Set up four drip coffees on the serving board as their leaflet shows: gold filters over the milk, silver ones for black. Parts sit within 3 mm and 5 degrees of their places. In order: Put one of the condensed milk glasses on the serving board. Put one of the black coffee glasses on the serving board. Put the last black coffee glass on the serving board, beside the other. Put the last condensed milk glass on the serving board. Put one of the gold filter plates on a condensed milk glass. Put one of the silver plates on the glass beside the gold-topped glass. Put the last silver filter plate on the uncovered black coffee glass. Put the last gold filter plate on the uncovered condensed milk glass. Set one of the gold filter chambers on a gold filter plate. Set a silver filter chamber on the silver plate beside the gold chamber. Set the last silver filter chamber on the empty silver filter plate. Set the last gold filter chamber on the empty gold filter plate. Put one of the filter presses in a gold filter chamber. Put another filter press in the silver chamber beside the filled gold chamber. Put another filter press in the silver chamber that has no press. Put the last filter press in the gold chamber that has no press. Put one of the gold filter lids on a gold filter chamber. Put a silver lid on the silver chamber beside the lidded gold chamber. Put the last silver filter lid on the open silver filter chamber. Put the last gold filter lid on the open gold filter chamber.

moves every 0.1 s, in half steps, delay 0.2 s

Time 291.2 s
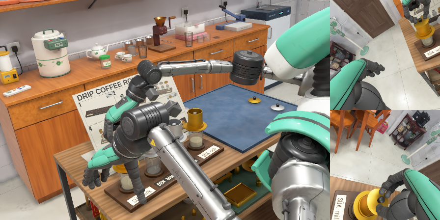C526 R459626461501600500404501471020t515529625i524564625m507564625r490540566l478539559e558590505 L468612390500600500580500440096t515512623i521394624m504394625r487393622l472396602e536607323

R554468558500504500500t500497500i500503500m500503500e541478580
R567484577498506501500e555484599
R571494582498506501500
R573500583499506498500
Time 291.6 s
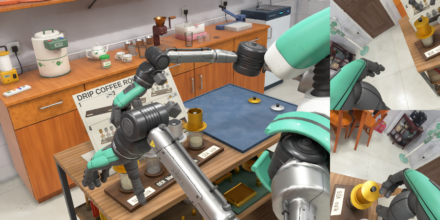C526 R467618469500600501404500473023t515528625i524566625m507566625r490540566l479539560e563585513 L468612390500600500580500440096t515512623i521394624m504394625r487393622l472396602e536607323

R575502583499506498500
R575500583499506498500
R573500583499508498500e579502565
R572500586499508498500e580500556
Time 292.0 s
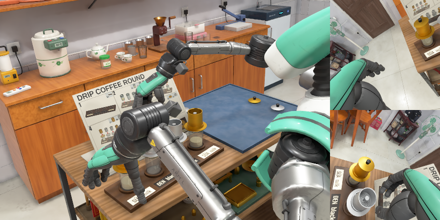C526 R482617487499600500403499477026t515526625i524567625m507567625r490540566l479539560e577585532 L468612390500600500580500440096t515512623i521394624m504394625r487393622l472396602e536607323

R570500586499508498500
R566500587499508498500
R565502590501508498500
R560502593499510498500
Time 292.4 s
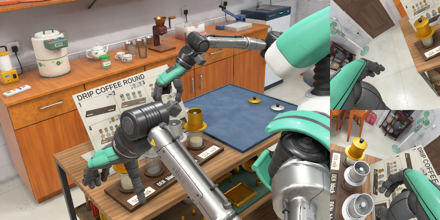C526 R497617504499600500401499483026t515526625i524567625m507567625r490540566l479539560e594586545 L468612390500600500580500440096t515512623i521394624m504394625r487393622l472396602e537606323

R556502596499510498500e575512524
R552500597499510498500e569508518
R547498599499508498500e564510513
R539500601500508500500
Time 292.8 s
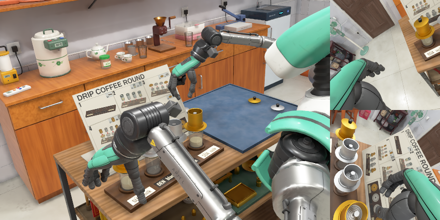C526 R509617524500600500401500490026t515526625i524567625m507567625r490540566l479539560e610590551 L468612390500600500580500440096t515512623i521394624m504394625r487393622l472396602e537606323

R533500603502510499500
R525500605502510499500
R518500607500510500500
R508500608500510500500
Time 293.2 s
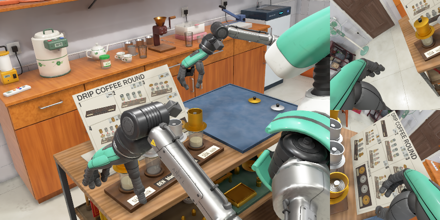C526 R517617545500600500400500497026t515526625i524567625m507567625r490540566l479539560e622593553 L468612390500600500580500440096t515512623i521394624m504394625r487393622l472396602e537606323

R497500609502508499500e483494499
R485500608502508499500
R476498606502508499500
R467502603500508500500
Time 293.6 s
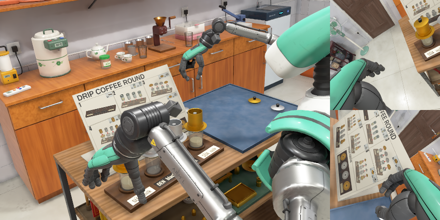C526 R518617568500600500400500503026t515526625i524567625m507567625r490540566l479539560e622594554 L468611390500600500580500440096t515512623i521394624m504394625r487393622l472396602e537606323

R459508597502508501500
R463538575502508501500
R471572552502508501500
R482596532502508499500
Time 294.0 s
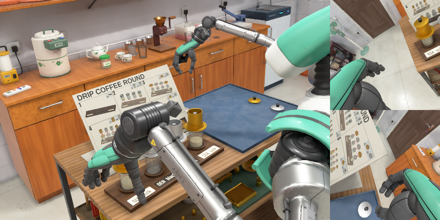C526 R511619589500600500400500508026t515526625i524567625m507567625r490540566l479539560e608593551 L468612390500600500580500440096t515512623i521394624m504394625r487393622l472396602e537606323

R488604518502508499500e501538504
R494600508502506501500e510536507
R497590505502504501500
R498568501
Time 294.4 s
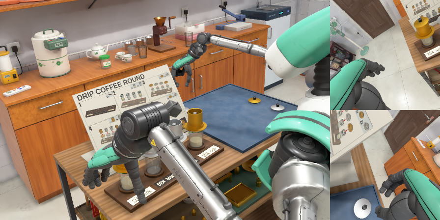C526 R508639595500600500401500514026t515526625i524567625m507567625r490540566l479539560e602599550 L468612390500600500580500440096t515512623i521394624m504394625r487393622l472396602e537606323

R499556498500502500500
R500528500
R500510500
hold
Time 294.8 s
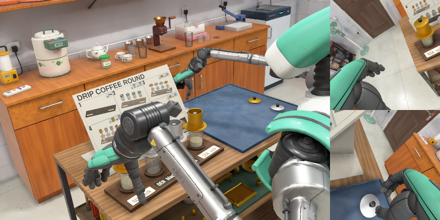C526 R507653596500600500401500515026t515526625i524567625m507567625r490540566l479539560e604606551 L468612390500600500580500440096t515512623i521394624m504394625r487393622l472396602e537606323

hold
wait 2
R500514500
R501528502
R502534501
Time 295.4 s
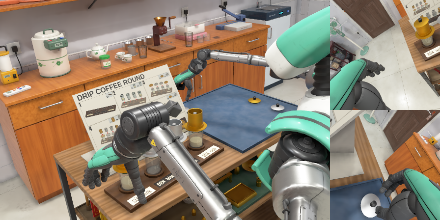C526 R507653596500600500401500516026t515526625i524567625m507567625r490540566l479539560e604606551 L468612390500600500580500440096t515512623i521394624m504394625r487393622l472396602e537606323

R502532501t500503500i500498500m500498500
R500526500t500505499i500499500
R500520500t500506499m500498499r500500498l500501498
R500514500t500501500m500499500r499500500l500501500
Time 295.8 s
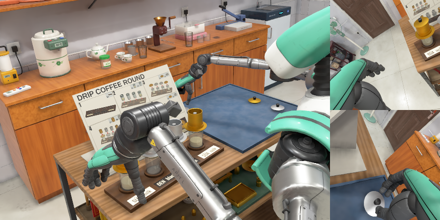C526 R508659596500600500401500516025t515527625i524567625m507567625r490540566l479539560e604609551 L468612390500600500580500440096t515512623i521394624m504394625r487393622l472396602e537606323

R500510500t500498500i500499500
Rr500500501l500500501
hold
R502500499t500502500i500498500m500497500
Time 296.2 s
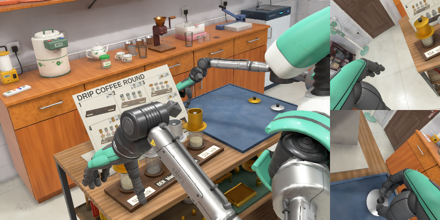C526 R507663596500600500401500516020t515530624i524566625m507565625r490540566l479540559e603611550 L468612390500600500580500440096t515512623i521394624m504394625r487393622l472396602e537606323

Rt500504500i500496500m500495500
Rm500495500
Rt500503500i500496500m500495500
Rt500503500i500496500m500495500
